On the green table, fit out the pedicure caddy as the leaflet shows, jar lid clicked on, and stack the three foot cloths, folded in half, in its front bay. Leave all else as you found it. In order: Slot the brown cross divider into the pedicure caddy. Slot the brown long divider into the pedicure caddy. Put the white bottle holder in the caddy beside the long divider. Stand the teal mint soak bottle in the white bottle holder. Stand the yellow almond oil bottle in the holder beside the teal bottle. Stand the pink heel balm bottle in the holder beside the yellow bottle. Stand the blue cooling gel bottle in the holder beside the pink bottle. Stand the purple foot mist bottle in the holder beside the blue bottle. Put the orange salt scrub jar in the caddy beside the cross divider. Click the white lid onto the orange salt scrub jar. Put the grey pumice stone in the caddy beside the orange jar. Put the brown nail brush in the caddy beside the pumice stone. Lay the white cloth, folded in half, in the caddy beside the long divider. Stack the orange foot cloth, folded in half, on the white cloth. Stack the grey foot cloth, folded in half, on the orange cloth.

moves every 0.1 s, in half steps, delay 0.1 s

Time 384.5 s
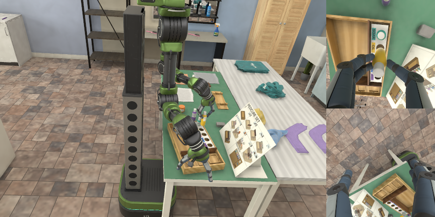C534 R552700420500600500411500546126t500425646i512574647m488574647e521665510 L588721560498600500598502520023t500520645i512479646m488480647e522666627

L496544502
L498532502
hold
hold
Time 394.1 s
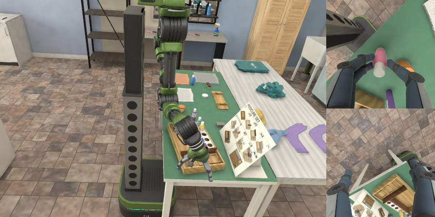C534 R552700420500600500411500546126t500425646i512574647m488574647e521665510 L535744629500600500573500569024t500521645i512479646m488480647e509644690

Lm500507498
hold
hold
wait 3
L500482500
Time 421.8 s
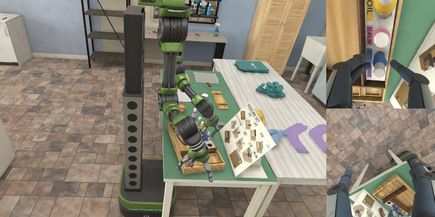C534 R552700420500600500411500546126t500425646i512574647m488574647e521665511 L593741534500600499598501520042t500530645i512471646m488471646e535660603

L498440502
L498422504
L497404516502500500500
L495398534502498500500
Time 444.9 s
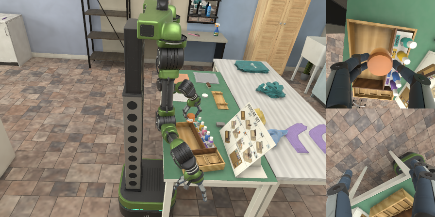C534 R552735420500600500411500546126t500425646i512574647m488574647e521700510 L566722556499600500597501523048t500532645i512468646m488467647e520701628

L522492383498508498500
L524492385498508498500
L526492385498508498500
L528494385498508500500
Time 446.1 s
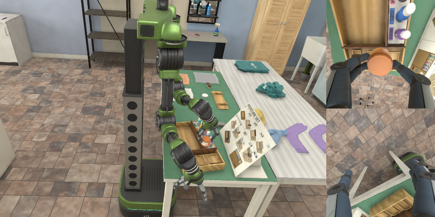C534 R552735420500600500411500546126t500425646i512574647m488574647e521700511 L584724502500600501599500510048t500532645i512468646m488467647e537685581

L563554460498506500500
L555556476498506500500
L542558489
L526558495
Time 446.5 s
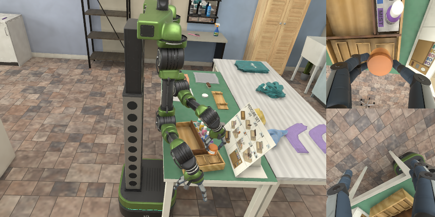C534 R552735420500600500411500546126t500425646i512574647m488574647e521700511 L594733495499600501600501507048t500532645i512468646m488467647e543678573

L512552500
L504544502
L500532502500500498500
hold
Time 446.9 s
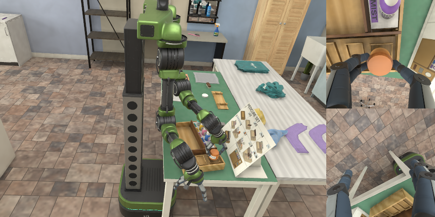C534 R552735420500600500411500546126t500425646i512574647m488574647e521700511 L596741494499600500600501506048t500532645i512468646m488467647e545676572

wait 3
L498498504
hold
L500500504
hold
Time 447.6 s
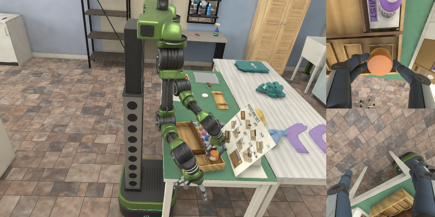C534 R552735420500600500411500546126t500425646i512574647m488574647e521700511 L597743494500600500600500506048t500532645i512468646m488467647e545676572

L502502504
L504504504500500502500
L504506504
L502506504
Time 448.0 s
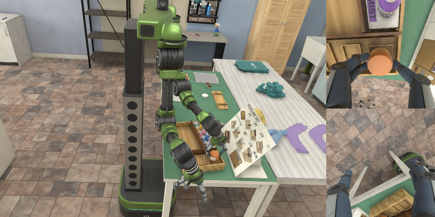C534 R552735420500600500411500546126t500425646i512574647m488574647e521700511 L597744494500600501600500506048t500532645i512468646m488467647e545676572

L498506502
L498508502
L498510502
L498510502
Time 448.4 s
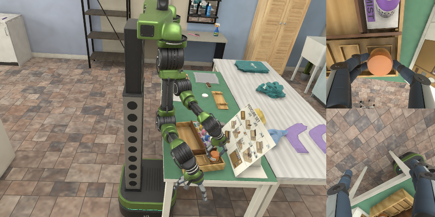C534 R552735420500600500411500546126t500425646i512574647m488574647e521700511 L598745495499600501600501506048t500532645i512468646m488467647e546675571

hold
L498502502
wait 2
L498502502t500491498i500509498m500509498
Lt500497500i500503500m500503500
Lt500501500i500499500m500499500
Lt500502500i500498500m500498500
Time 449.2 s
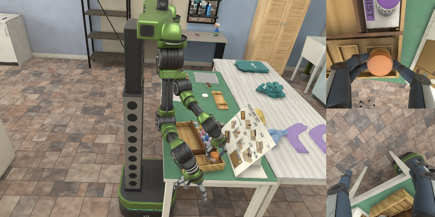C534 R552735420500600500411500546126t500425646i512574647m488574647e521700511 L598746494499600501600501506049t500533645i512467646m488467647e546675571

Lt500503500i500497500m500497500
Lt500504500i500496500m500496500
Lt500507500i500493500m500493500
Lm500495500
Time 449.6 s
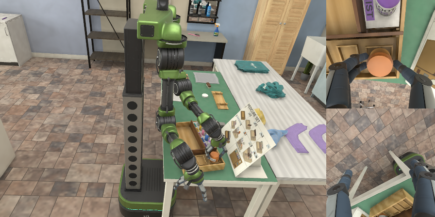C534 R552735420500600500411500546126t500425646i512574647m488574647e521700511 L598747494499600501600501506055t500536645i512464647m488463647e546675571

Lt500507500i500496500
Lt500507501
Lt500507501
Lt500508501
Lt500509500
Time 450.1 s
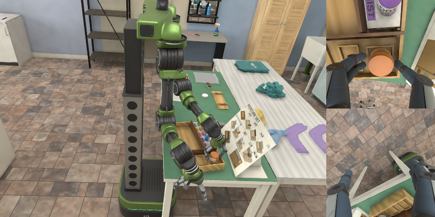C534 R552735420500600500411500546126t500425646i512574647m488574647e521700511 L597747494499600501600501506062t500539645i512459647m488459647e546675571

Lt500509500
Lt500510500
L502500504
Lt500510500
Lt500511500
hold
Lt500512500
hold
L504490504t500520499i500493500m500493500
L504474504t500525498i500490500m500490500
L504454504t500527498
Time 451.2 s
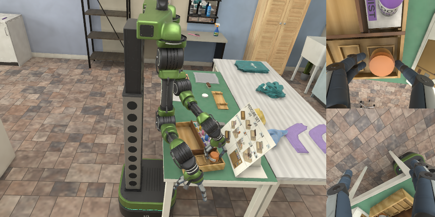C534 R552735420500600500411500546126t500425646i512574647m488574647e521700511 L597746494499600501600501506065t500541645i512458647m488459647e545675571

L500434504t500502500
L506418514498496500500t500491501
L519410531498490500500
L532412557500482500500t500493501
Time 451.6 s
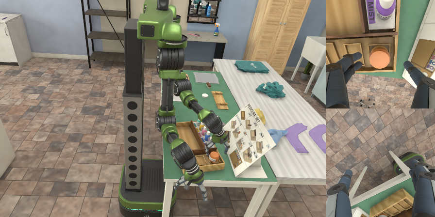C534 R552735420500600500411500546126t500425646i512574647m488574647e521700511 L598738495499600500600501507092t500559645i512450647m488450647e545676573

L543420583500476500500
L548434602502472500500t500498500
L546450616502470502500
L542464623502470502500
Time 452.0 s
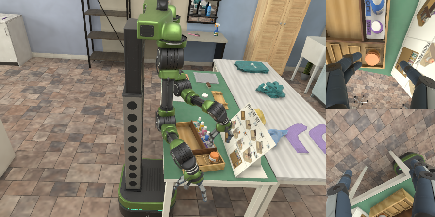C534 R552735420500600500411500546126t500425646i512574647m488574647e521700511 L604725506499600499598501518086t500552646i512450647m488450647e547680579

L538478629502472502500
L535488631502472500500
L533498633502474500500
L531504635502474500500
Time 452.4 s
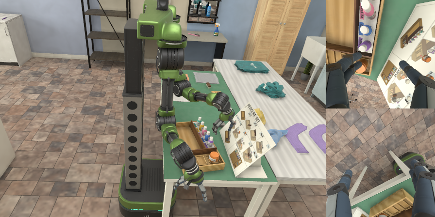C534 R552735420500600500411500546126t500425646i512574647m488574647e521700511 L611720525498600500594502533085t500551645i512450647m488450647e548686589

L529510635502476500500
L527512635502476500500
L525516635502478500500
L525516633502478500500
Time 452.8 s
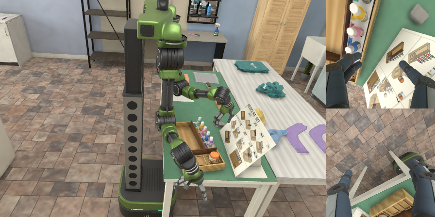C534 R552735420500600500411500546126t500425646i512574647m488574647e521700511 L616721546498600500589502546085t500551645i512450647m488450647e546692600

L525518633502478498500
L525520633502480498500
L525522633502480500500
L523522633502480500500
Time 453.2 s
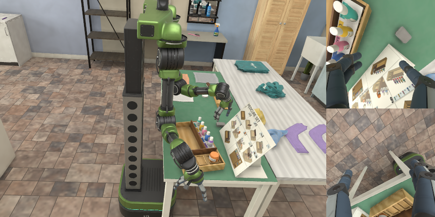C534 R552735420500600500411500546126t500425646i512574647m488574647e521700510 L621724568499600500583501556085t500551645i512450647m488450647e544695610

L523522633500480500500
L521522633500482500500
L519524635500482500500
L517522636502482498500
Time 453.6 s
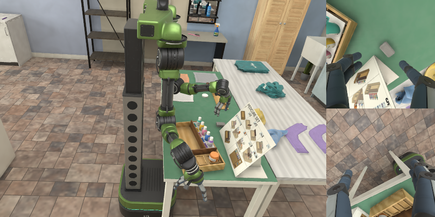C534 R552735420500600500411500546126t500425646i512574647m488574647e521700510 L625728589498600500576502565085t500551645i512450647m488450647e540698618

L515522636502482498500
L513522634502484498500
L511522634500484500500
L507522636500484500500
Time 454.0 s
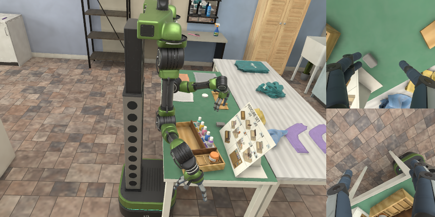C534 R552735420500600500411500546126t500425646i512574647m488574647e521700510 L628732610498600500569501572085t500551645i512450647m488450647e537699624

L505522638500484500500
L501520636502484498500
L497518636502484498500
L493516636502484498500
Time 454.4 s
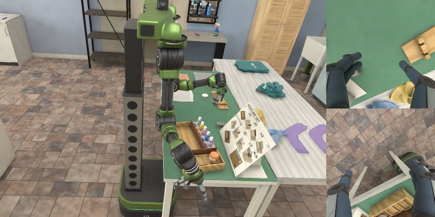C534 R552735420500600500411500546126t500425646i512574647m488574647e521700510 L629736632498600499563502578085t500551645i512450647m488450647e535700628

L489516636502484498500
L487516637502486500500
L483518635502486500500
L481518635500486500500
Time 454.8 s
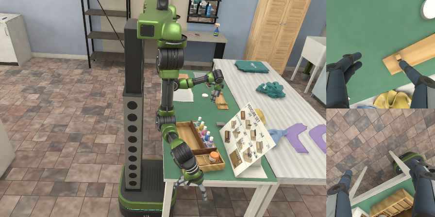C534 R552735420500600500411500546126t500425646i512574647m488574647e521700510 L628738653499600499556501583085t500551645i512450647m488450647e534700632

L475522633500486500500
L472522629500486500500
L470524623502488500500
L470524615502488498500
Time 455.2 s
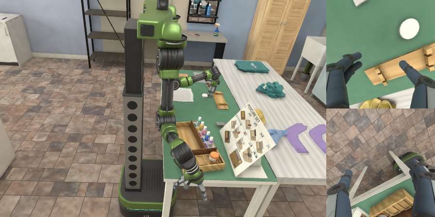C534 R552735420500600500411500546126t500425646i512574647m488574647e521700510 L625742674498600499549502587085t500551645i512450647m488450647e535699635

L470524605500490498500
L471528591500490498500
L474536573500492500500
L480544553500494500500
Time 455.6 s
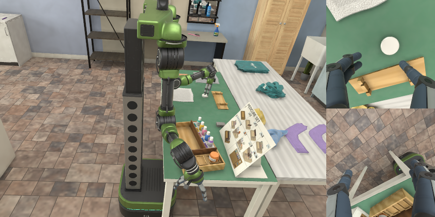C534 R552735420500600500411500546126t500425646i512574647m488574647e521700510 L620746692499600498544502590085t500551645i512450647m488450647e536699639

L489550530
L494548514
L496544504
L498532500
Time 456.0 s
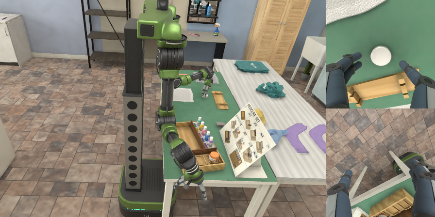C534 R552734420500600500411500546126t500425646i512574647m488574647e521700510 L618753698499600498542502591085t500551645i512450647m488450647e537699640

L498520500
L498508500
hold
hold
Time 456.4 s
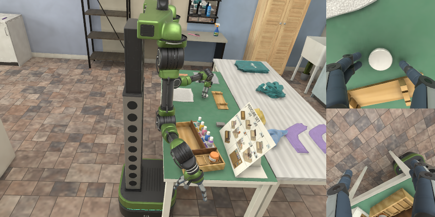C534 R552735420500600500411500546126t500425646i512574647m488574647e521700510 L618758698499600498542502591085t500551645i512450647m488450647e537699640

hold
hold
L498498500
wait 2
L496500498t500495500i500505500m500505500
L496504498
L496506498t500494500i500505500
L496506500t500495500i500505500m500505500
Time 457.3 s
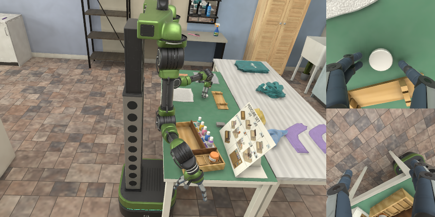C534 R552735420500600500411500546126t500425646i512574647m488574647e521700510 L618758698499600498542502591079t500548645i512453647m488453647e536699640

Lt500495500i500505500m500505500
Lt500495500i500505500m500505500
Lt500495500i500505500m500505500
L498500500t500495500i500505500m500505500
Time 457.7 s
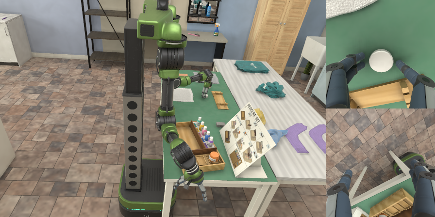C534 R552735420500600500411500546126t500425646i512574647m488574647e521700510 L618759698499600498542502591068t500543645i512458647m488458647e536699640

Lt500495500i500505500m500505500
Lt500495500i500505500m500505500
Lt500495500i500505500m500505500
Lt500495500i500505500m500505500
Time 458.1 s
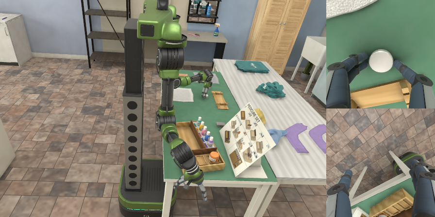C534 R552735420500600500411500546126t500425646i512574647m488574647e521700510 L618759698499600498542502591057t500537645i512463647m488463647e536699640

Lt500495500i500505500m500505500
Lt500500501i500505500m500501500
Lt500497500i500502500m500503500
Lt500491498i500505499m500506499
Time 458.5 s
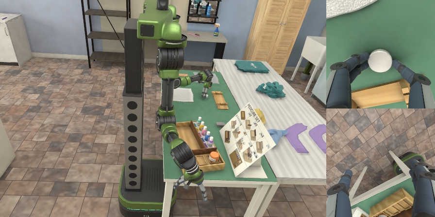C534 R552735420500600500411500546126t500425646i512574647m488574647e521700510 L618759698499600498542502591051t500535646i512467647m488466647e536699640

Lt500486496i500509498m500510498
Lt500486496m500510498
Lt500486497i500511498m500512498
hold
L498490500
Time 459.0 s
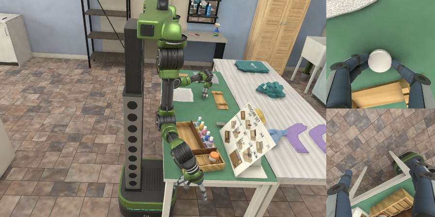C534 R552735420500600500411500546126t500425646i512574647m488574647e521700510 L618759698499600498542502591048t500532645i512467647m488467647e536699640

L498474500
L502456492
L507444476502502500500
L514444451502506500500
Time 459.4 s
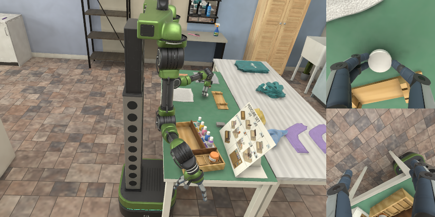C534 R552735420500600500411500546126t500425646i512574647m488574647e521700510 L618755698499600498542502591048t500532645i512467647m488467647e536699640

L521448425502508500500
L527456405500510500500
L528462393500512500500
L528466387500512500500
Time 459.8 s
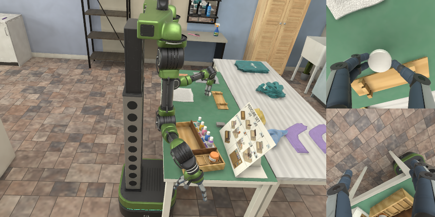C534 R552735420500600500411500546126t500425646i512574647m488574647e521700510 L621747686499600500546501589048t500532645i512467647m488467647e535699637

L526470383500512500500
L522472381500512500500
L518476381498514500500
L516478381498514500500
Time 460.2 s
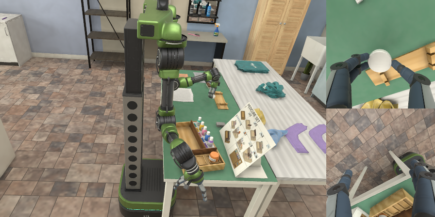C534 R552735420500600500411500546126t500425646i512574647m488574647e521700510 L626742667499600501551500586048t500532645i512467647m488467647e534700634

L514480381498514500500
L512482380498514500500
L508484380498514500500
L506484380498514500500
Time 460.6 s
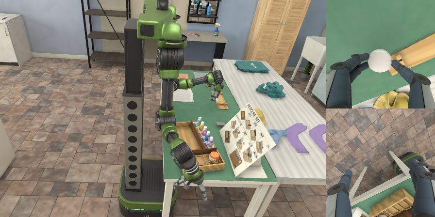C534 R552735420500600500411500546126t500425646i512574647m488574647e521700510 L628739648499600500558500581048t500532645i512467647m488467647e534700631

L502482380498514498500
L500482378498516500500
L496482378500516500500
L494480380500516500500
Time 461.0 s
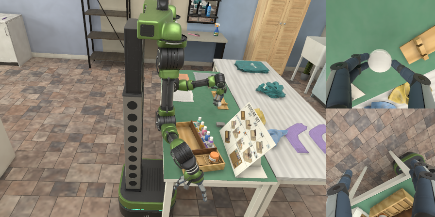C534 R552735420500600500411500546126t500425646i512574647m488574647e521700510 L629736628500600500565500576048t500532645i512467647m488467647e534700628

L490480380498516500500
L488478380498516500500
L486478380498516500500
L484478380498516500500
